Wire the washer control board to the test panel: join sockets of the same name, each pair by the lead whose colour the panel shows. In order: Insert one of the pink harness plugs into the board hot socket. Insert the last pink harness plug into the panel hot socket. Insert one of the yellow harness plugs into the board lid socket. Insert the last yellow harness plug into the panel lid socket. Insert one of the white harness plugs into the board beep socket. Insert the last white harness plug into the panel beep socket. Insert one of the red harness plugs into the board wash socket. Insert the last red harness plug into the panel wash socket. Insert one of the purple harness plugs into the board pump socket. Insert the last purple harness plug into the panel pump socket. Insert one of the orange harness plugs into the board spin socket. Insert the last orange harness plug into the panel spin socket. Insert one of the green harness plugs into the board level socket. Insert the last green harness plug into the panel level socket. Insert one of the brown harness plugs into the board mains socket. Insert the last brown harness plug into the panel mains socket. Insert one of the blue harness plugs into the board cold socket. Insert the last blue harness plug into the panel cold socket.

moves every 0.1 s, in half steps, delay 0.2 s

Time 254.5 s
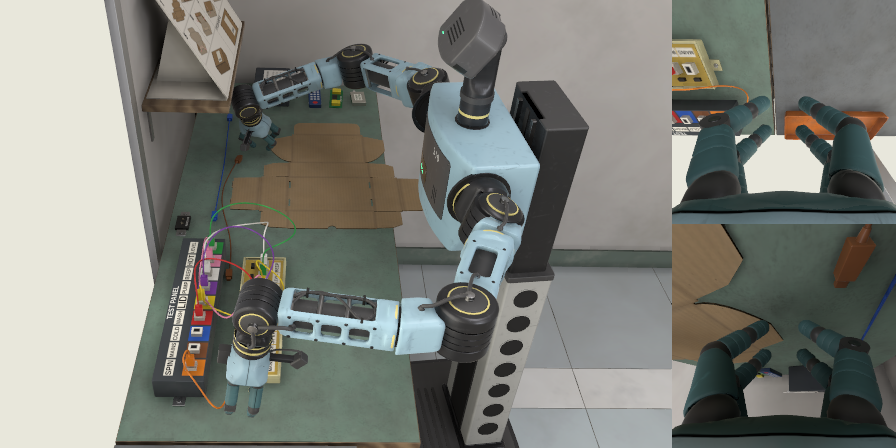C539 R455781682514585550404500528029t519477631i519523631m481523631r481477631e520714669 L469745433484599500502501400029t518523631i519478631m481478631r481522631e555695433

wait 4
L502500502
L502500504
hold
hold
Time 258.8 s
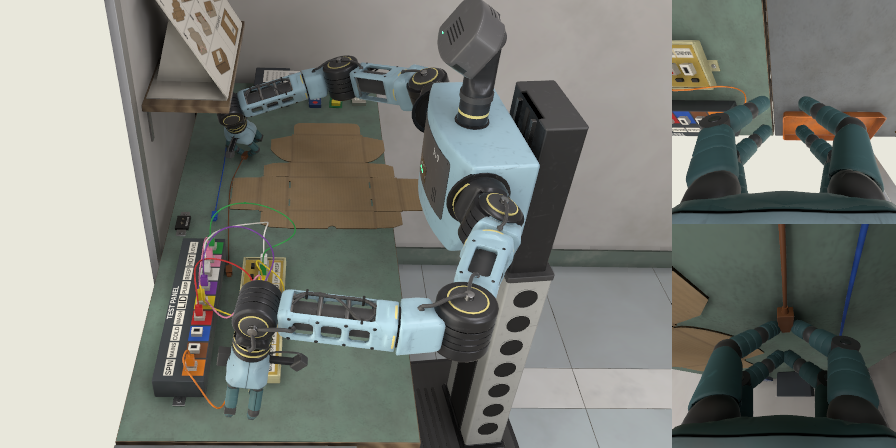C539 R447784681513585551403500525009t518489630i519515631m481505628r481494628e514717663 L469745433485599500502500400029t518523631i519478631m481478631r481522631e555695433

R562468647496466500500m500497498
R550458653496468500500
R536448629494472500500t500505498i500491497m500498499r500502499
R527440586490480500500
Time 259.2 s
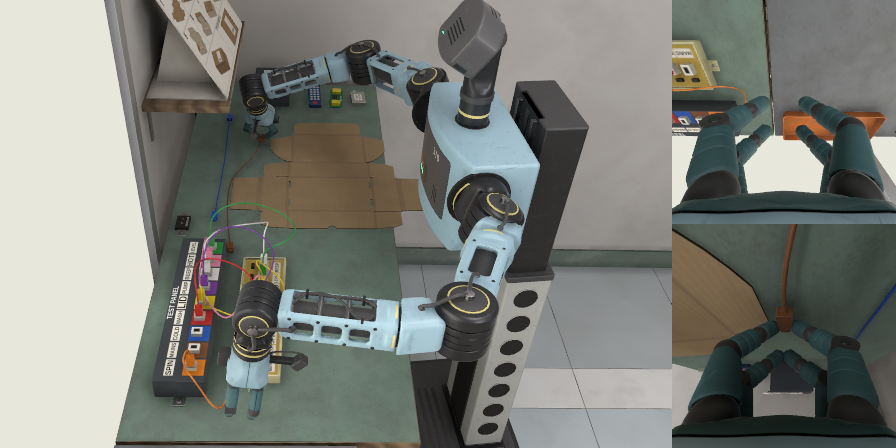C539 R456780699505586550400500510010t518488631i519515631m481506629r481493629e525713673 L469745433485599500502500400029t518523631i519478631m481478631r481522631e555695433

R516430512482486500500t500504498m500498499r500501499
R513424446474492500500
R508420390466496500500t500505498m500497499r500503499
R508416360462500499500t500508497i500487495m500494497r500506497
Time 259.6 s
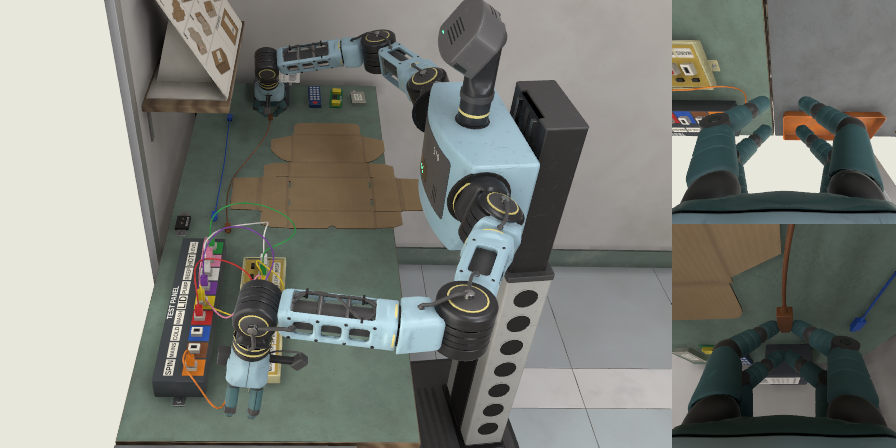C539 R460769710499590543400500498011t518488631i519515631m481506629r481493629e536707679 L469745433485599500502500400029t518523631i519478631m481478631r481522631e555695433

R506416346460500499500t500510496i500483493m500490495r500510495
R506414340458500497500t500512495i500481491m500488494r500512494
R510412342458500497500t500513494i500479490m500487493r500514493
R512408344458500497500t500514494i500477489m500485492r500515492e482484494 Le498498504
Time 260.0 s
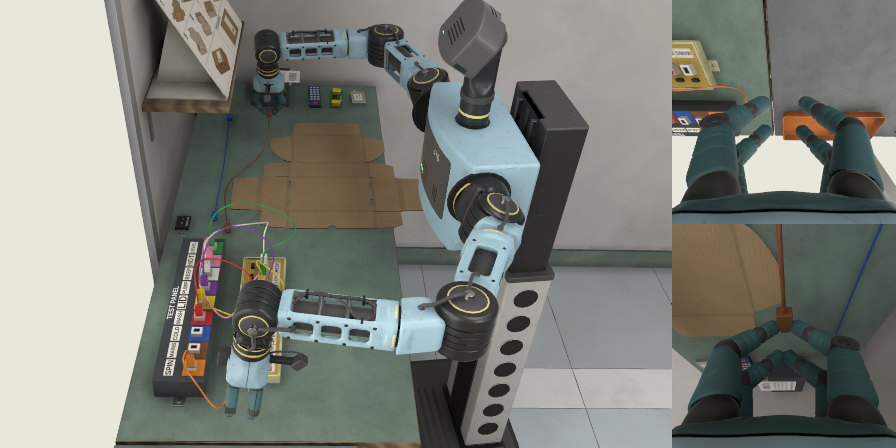C539 R460756687499597524400499497010t518488631i519514631m481505628r481494628e538704680 L469745433485599500502500400029t518523631i519478631m481478631r481522631e555695433

R518402348460502497500i500478489
R520396350462502497500
R524392354462500497500
R528390356462500497500
